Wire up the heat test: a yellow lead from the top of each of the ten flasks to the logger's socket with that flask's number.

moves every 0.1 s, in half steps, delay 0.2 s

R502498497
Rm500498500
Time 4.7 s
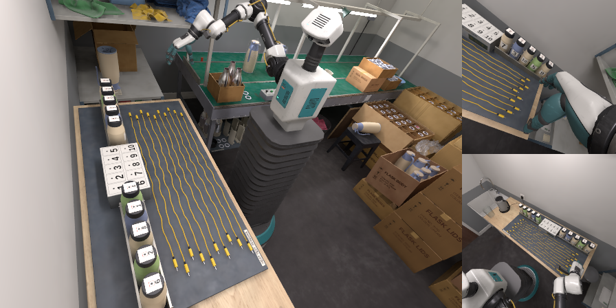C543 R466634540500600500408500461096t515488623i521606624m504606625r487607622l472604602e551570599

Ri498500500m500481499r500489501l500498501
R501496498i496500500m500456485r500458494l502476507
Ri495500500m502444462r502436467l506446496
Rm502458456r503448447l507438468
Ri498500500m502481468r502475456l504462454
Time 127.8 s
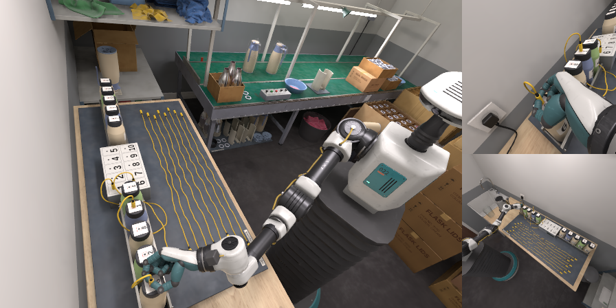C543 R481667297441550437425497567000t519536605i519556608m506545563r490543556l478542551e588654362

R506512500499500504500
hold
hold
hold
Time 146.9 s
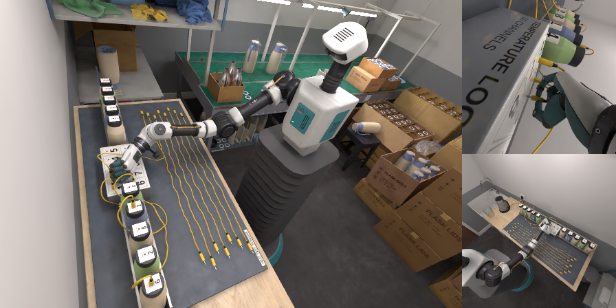C543 R423687393415539464538496407000t517536606i524557609m507545563r490543556l478541551e527662463

Ri501485490
hold
R504498499498500500500t505521487i504479484
R504498499496500499500t505523484i505477482
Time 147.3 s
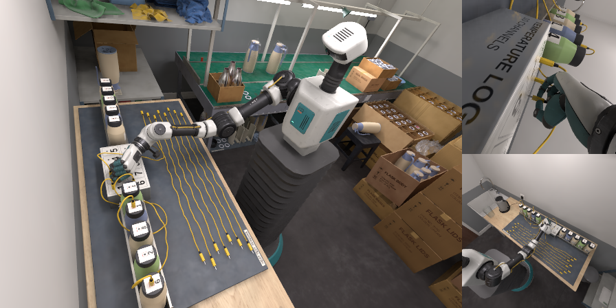C543 R423688393415539464538496407000t516536606i520556609m507545563r490543556l478541551e527662464

R504500501494500499500t505524484
R504502501
R504506501
R504508499
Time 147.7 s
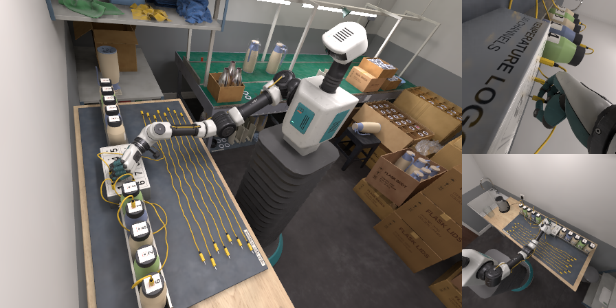C543 R423688393415539463537494408000t515537606i518556609m507545563r490543556l478541551e527662464

R504510499498500498500
R504512501497500495500
R504510503494500497500
R506514503492500499500
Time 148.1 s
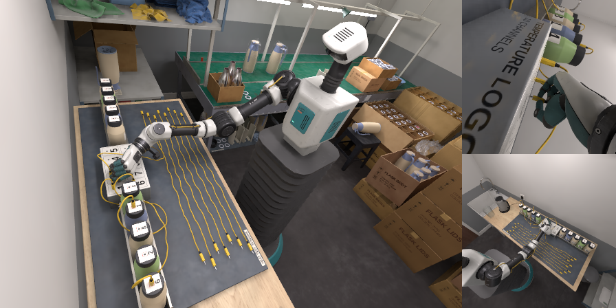C543 R423689393416539463537492408000t515537606i518556609m507545563r490543556l478541551e526662464

R508514501495500503500
R508514499502500511500
R509514497510500510500
R505514497516500501500
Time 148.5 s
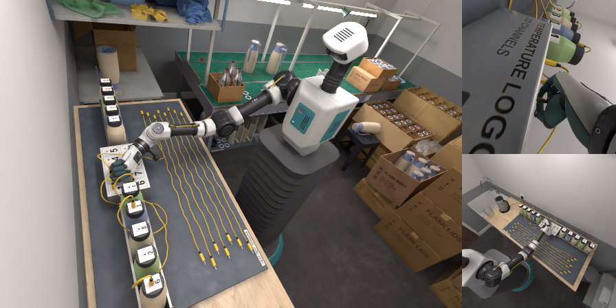C543 R423689394416537461537488408000t514537606i518556609m507545563r490543556l478541551e526662466

R503514496514500490500
R500514498505500485500
R502514502496498489500
R506514503494500499500
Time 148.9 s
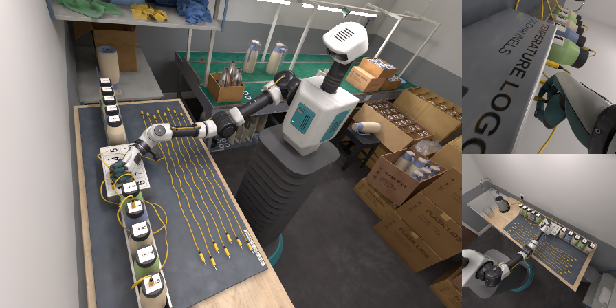C543 R423689393415538464537496407000t514537606i518556609m507545563r490543556l478541551e527662464

R508514503497500506500
hold
hold
hold
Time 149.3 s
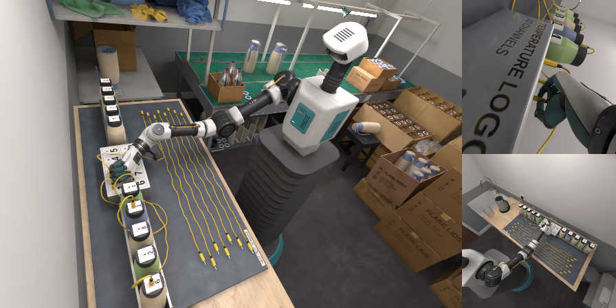C543 R423690393415538463537492408000t514537606i518556609m507545563r490543556l478541551e526662464

R504510501
R504508501500500498500
R504510501497500493500
R504512503495500491500
R504516503491500494500
R506520503492500501500
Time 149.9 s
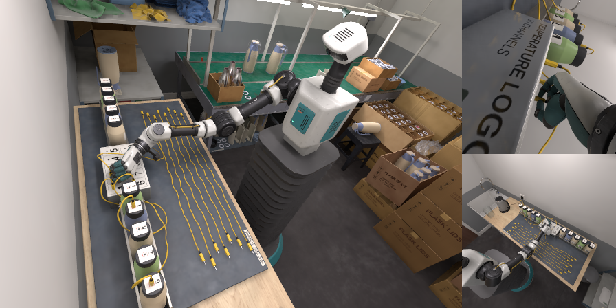C543 R423690393415538462537492408000t514537606i518556609m507545563r490543556l478541551e526661465

R508522503498500510500
R510522500509500518500
R509518497518500511500
R505514495523500498500
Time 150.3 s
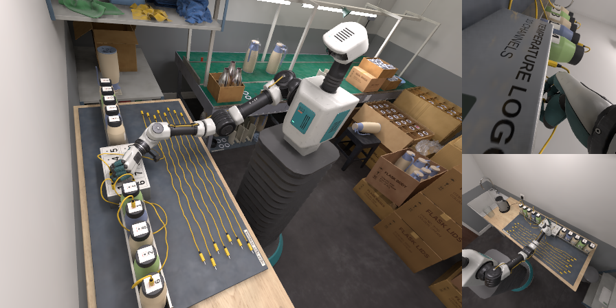C543 R423690394415535460537487408000t513537606i518557609m507545563r490543556l478541551e526662466

R502514498513500482500
R500514500500500476500
R502516502494500489500
R506516503493500507500
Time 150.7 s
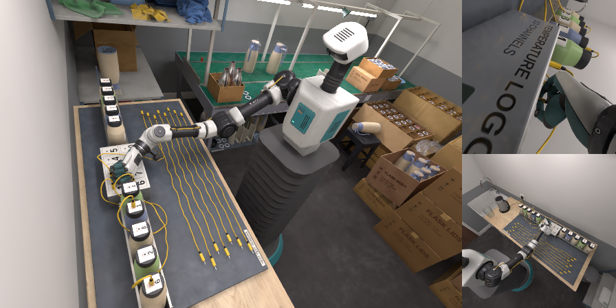C543 R423691393414537464538498407000t514537606i518556609m507545563r490543556l478541551e526661463

Rt509523483i506476481
hold
hold
R506508501
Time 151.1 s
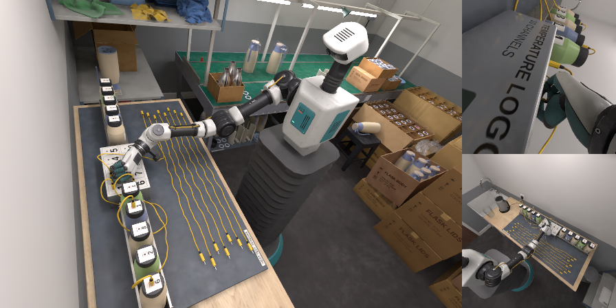C543 R423691393415538462537492408000t513537606i518556609m507545563r490543556l478541551e526661464

R504502501
R504496501
R504492501
R504492501
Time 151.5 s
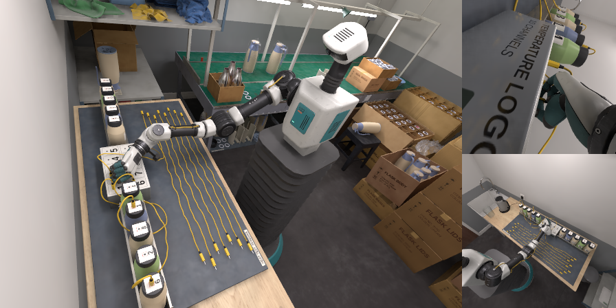C543 R423691393416538463537492408000t514537606i518556609m507545563r490543556l478541551e526661464

R504492501500500502500
hold
hold
hold
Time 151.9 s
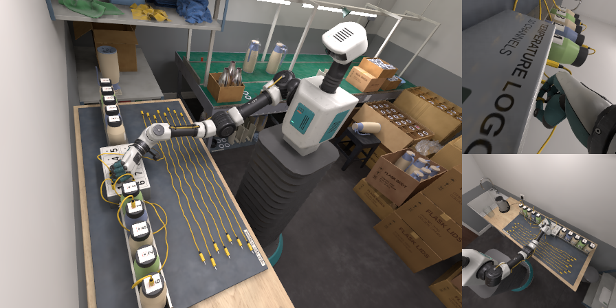C543 R423690393416538463538493408000t515537606i518556609m507545563r490543556l478541551e526662465

Rt505519488i504481487
R506494501t502507496i502493496
Rt500499500i500501500
R504496501t500497500i499503500
Rt500495500i499505499
Rt501491501i499508498m500499505r500498504l500500503
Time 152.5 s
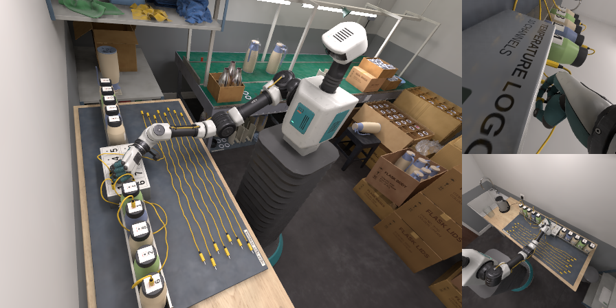C543 R423690394415538463538493408000t516537606i519557609m507545563r490543556l478541551e527663465

Rt501495500m500499506r500499504l500499503
Rt501498500i499503500m500500506r500498507l501498506
Rm500500506
Rt501501500i500499500m500500505r500500504l500500503
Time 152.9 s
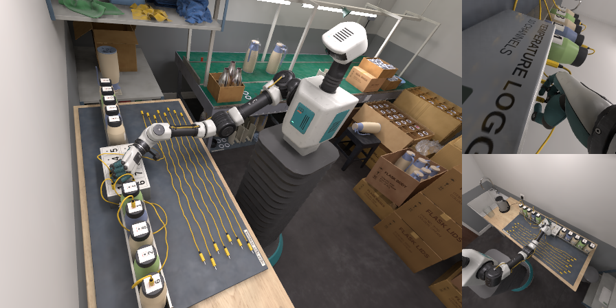C543 R423690394415538463537493408009t516530607i518563608m507544565r490542558l478541553e526662465

R506498499t501500500m500499504r500500502l500500502
Rr500500502l500500502
R508496501m500500501
R521486508r500500502
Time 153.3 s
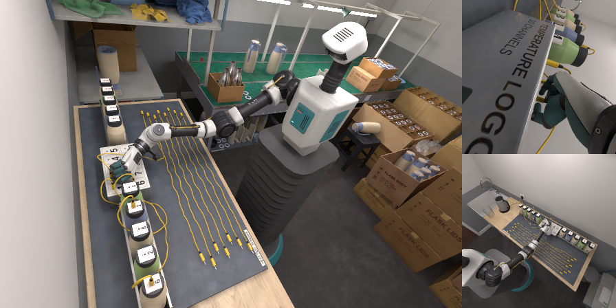C543 R423690394415538463538493408010t517530606i518565608m507544573r490541564l478540558e527662465

R535482518
R543478546500504498500
R538480574499508496500
R525486600499518494500
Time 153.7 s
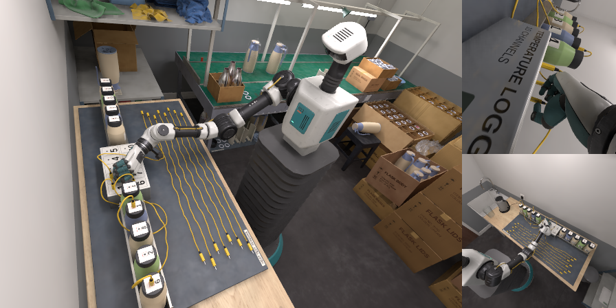C543 R425689395416538463538493408010t518530606i518565608m507544574r490541566l478540559e530668467

R510492615500526490500
R500496618498528487500
R496498617498530487500
R494500619500530488500
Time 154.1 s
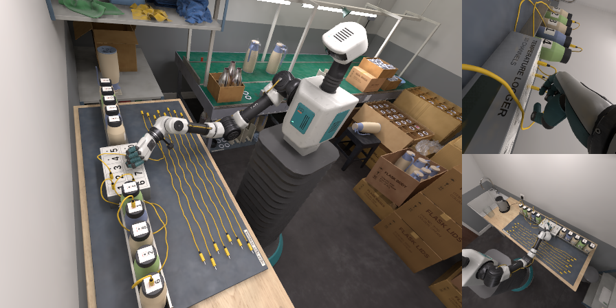C543 R432687415414543473526491404010t518530606i518565608m507544574r490541566l479540559e538679482

R494500619500530488500
R494500619500530488500
R495500621498530487500
R494500619498530487500
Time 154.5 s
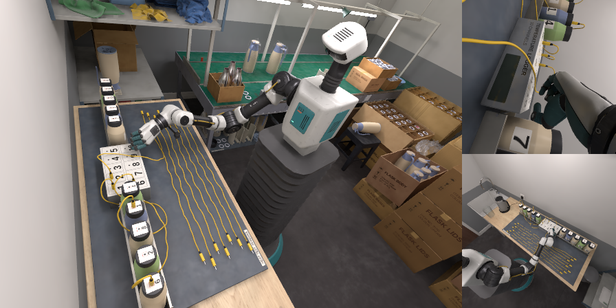C543 R430687441414551490505488401010t518530606i518565608m507544574r490541566l479540559e540681499

R494500619500530488500
R494500619500530488500
R494500619500530488500
R494500619500532486500
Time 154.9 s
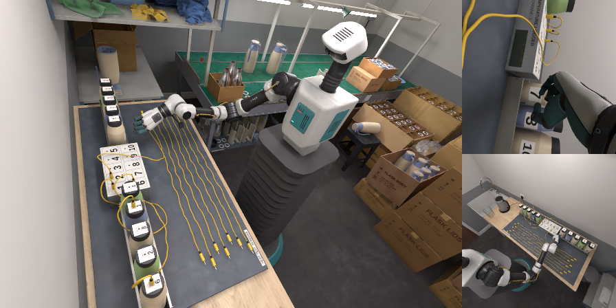C543 R428689467419558508482488402010t518530606i518565608m507544574r490541566l479540559e541677518

R495500621500532486500
R495500621500530488500
R493502621498530487500
R491502620498530487500
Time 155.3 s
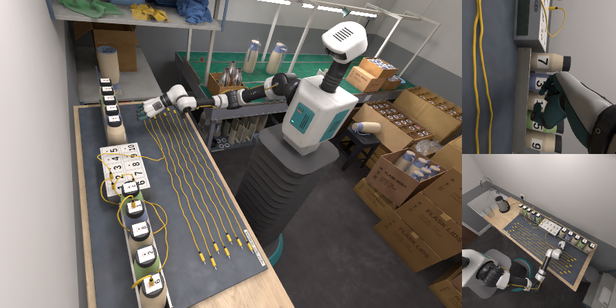C543 R427690492429566524460491409010t518530606i518565608m507544574r490541566l479540559e542668535

R491502620500532486500
R492506616500530486500
R489516608500528488500
R484532578499524492500
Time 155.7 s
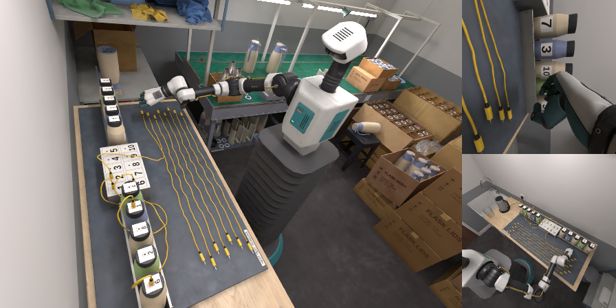C543 R425691519442572538441495419010t518530606i518565608m507544574r490541566l479540559e542655547

R482546546501518494500
R486546512501510496500
R491534492
R496516489
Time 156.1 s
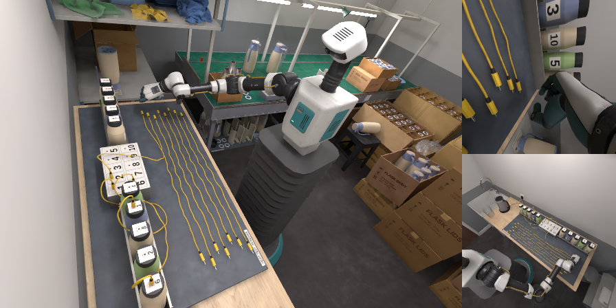C543 R422698537455576546428499431010t518530606i518565608m507544574r490541566l479540559e540655545

hold
hold
hold
hold
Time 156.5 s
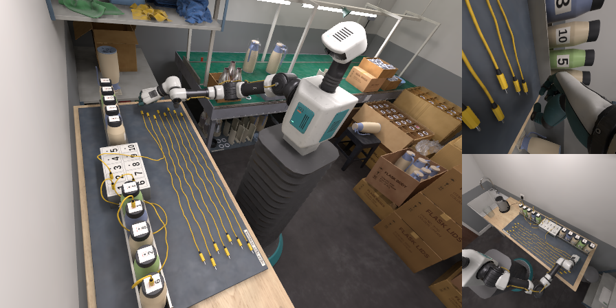C543 R421703536456577547427500432010t518530606i518565608m507544574r490541566l479540559e538660539

hold
hold
hold
R503496496
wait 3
R496508489500506498500
R488522478500512498500
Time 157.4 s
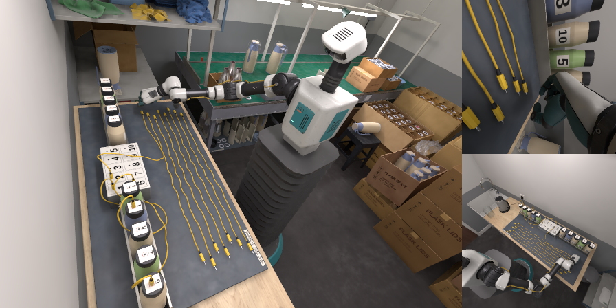C543 R421703536456576547427499432010t518530606i518565608m507544574r490541566l479540559e538660539

R483538469500514500500
R483542471502514500500
R489538480502510500500
R497528491
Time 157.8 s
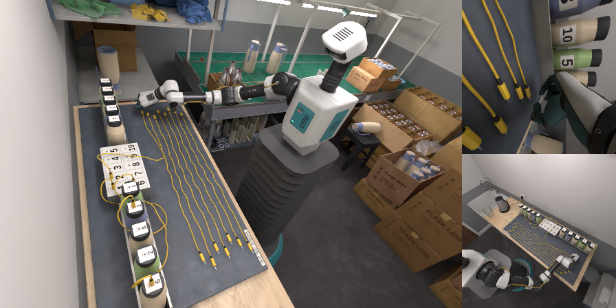C543 R418708533460577549423500437010t518530606i518565608m507544574r490541566l479540559e535665530

R504520499
R508516499
R508514499
R508520499
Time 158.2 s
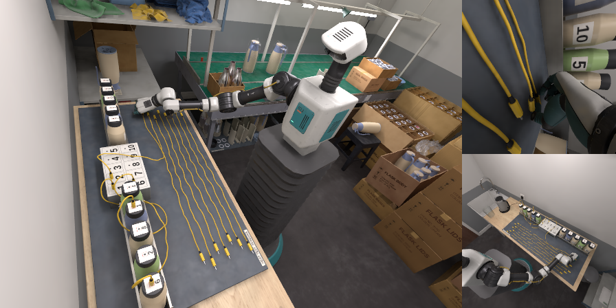C543 R417715530462577552420501440010t517530606i518565608m507544574r490541566l479540559e533668521

R508520499i500499501
hold
hold
R508520499t502499501
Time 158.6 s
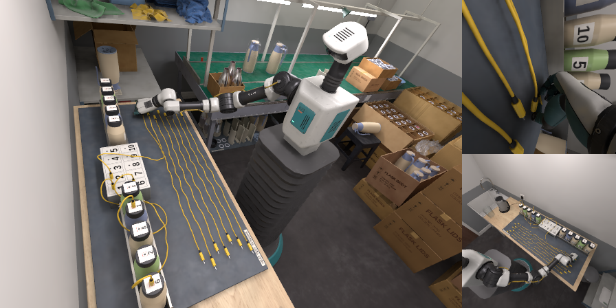C543 R417715530461576552420499440009t516530606i518565607m507544574r490541566l479540559e533669521

Rt503499501
Rt502504501i501496501
hold
hold
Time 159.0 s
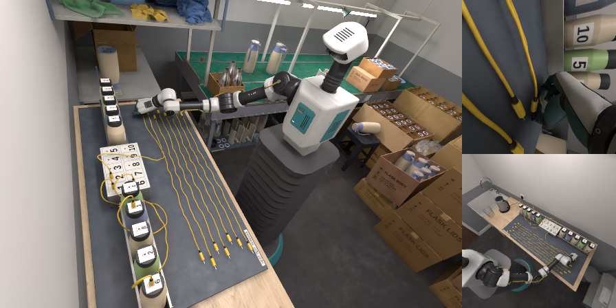C543 R417715530460576552420499440009t516530606i518565607m507544574r490541566l479540559e533669521

Rt501503500i500495500
hold
Rt501498500i500499500
Rt502502498i501495498m500500499r500500498l500500499
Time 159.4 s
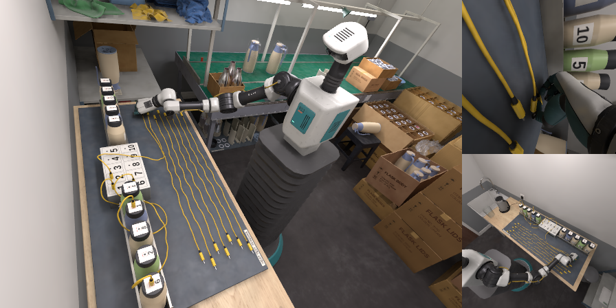C543 R417715530460576551420499440005t516533606i518563607m507544574r490541566l479540559e533669521

Rt502507496i502491496m500500497r500500497l500500497
Rt502511495i502487495l501500497
Ri501490497m500500497r500500497
Rm500500497r500500497l501501498
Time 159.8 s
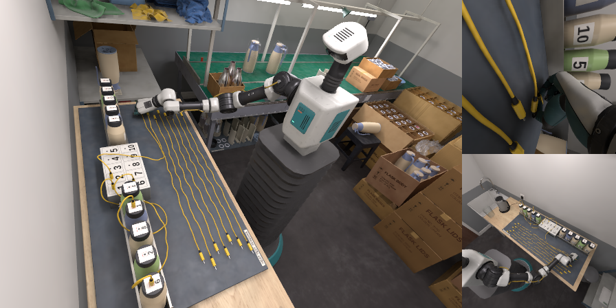C543 R416715530460576551420499440003t516535605i518562606m507544573r490541565l478540559e533669520

Ri502490497m500500497l500500498
Rt503509495m500500497r500500497l500500498
Rt503510495i502489496m500500497l500500498
R508514501m500500497r500500497l500501498
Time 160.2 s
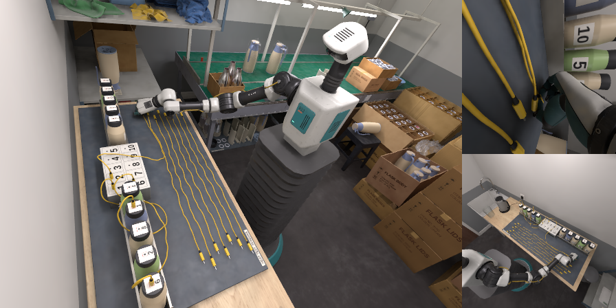C543 R417715530460576551420499440000t516537605i518560605m507544569r490541561l479540555e533669521

R508504501
R506496501m500500497r500501498l500501498
R506486501
R504468503
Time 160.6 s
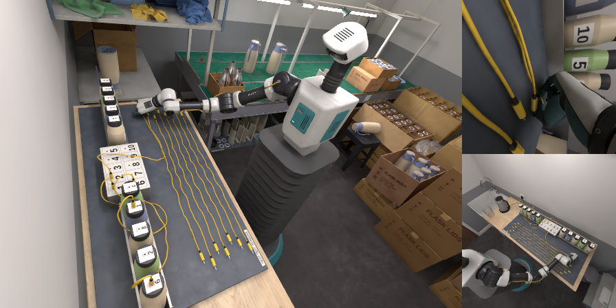C543 R417715530461576551420499440000t517537605i519560606m507544565r490540558l479541553e533669521

R502446500498500500500i502490496m500501499r499501499l500501499
R503428492490504500500t501506497i501494498
R509408481476512498500t500505498i500496499r499501499
R520404457464518496500i500496498r500501499
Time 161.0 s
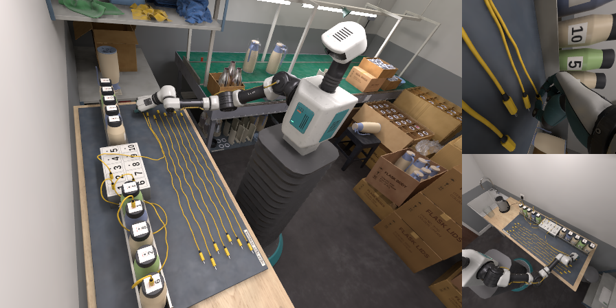C543 R417710530462577551420500440000t518536606i519559606m507544563r490542557l478541551e534667524

R531416428456522496500t501506497i501495498
R539432403452524496500t501507496i501494497
R545444394450524495500t502508495i501492496
R545448392450524495500t502510494i501491495
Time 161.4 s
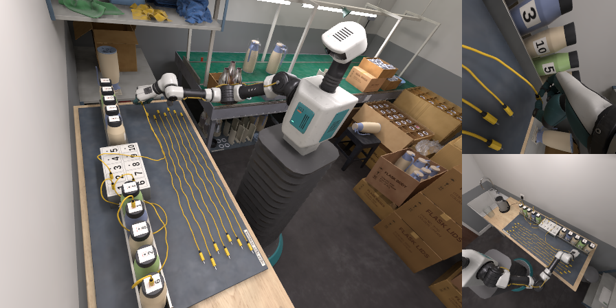C543 R420693521468588536414489451001t517536606i519558607m507545562r490543556l478542551e534662532

R545452392448524493500t502511494i502490495
R543454392448522493500t501512493i502489494
R543456392450522495500
R545454390450524495500t502511494
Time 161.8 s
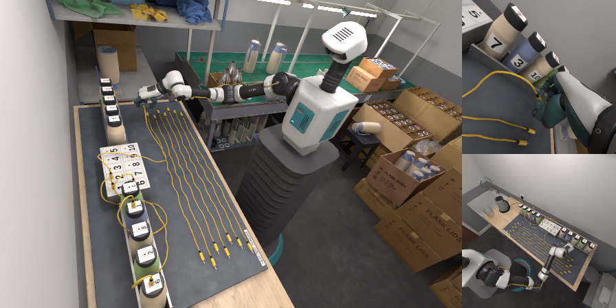C543 R430683498475597508406478473001t518536606i519558607m507545562r490543556l478542551e535663532

R545452392450524495500t502507496i501493496
R544452390450524495500t502506497i501495497
R544454390452524496500t501506497
R545454392452522496500
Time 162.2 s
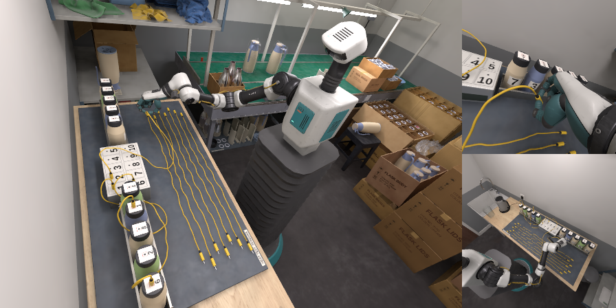C543 R439674475477595477403476498001t517536606i519558607m507545562r490543556l478542551e536670523

R545454392450522495500
R545456392450522495500
R545456392452524496500
R542458400456522494500
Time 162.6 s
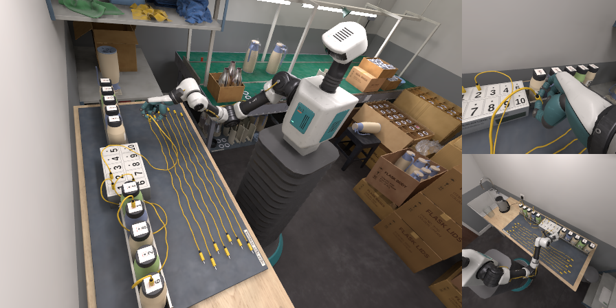C543 R446666454474584453404481519001t517536606i519558607m507545562r490543556l478542551e539680502

R535462413462518495500
R528472434472512497500
R520480453482508499500
R515486472490504500500
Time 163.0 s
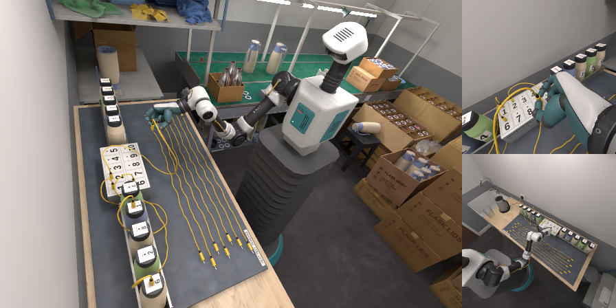C543 R455656430467564431409496540001t517536606i519558607m507545562r490543556l478542551e547684475

hold
hold
hold
hold
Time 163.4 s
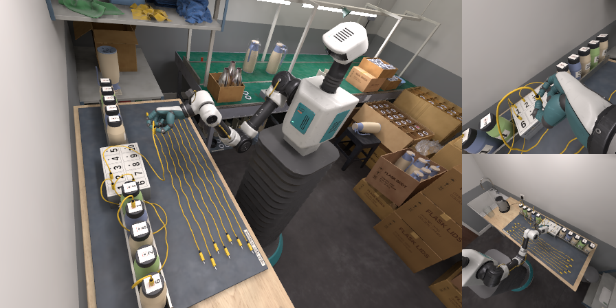C543 R458653423464557427410500544001t517536606i519558607m507545562r490543556l478542551e551683466

hold
hold
hold
hold
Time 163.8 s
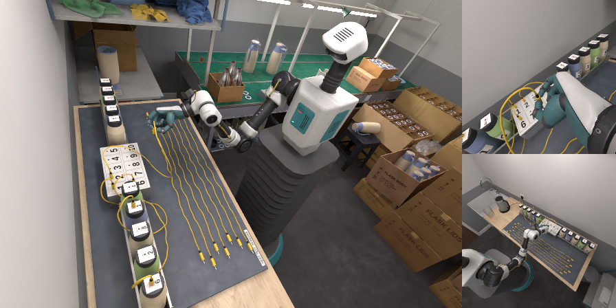C543 R458653423464558427410500544001t517536606i519558607m507545562r490543556l478542551e551683466

hold
hold
hold
hold
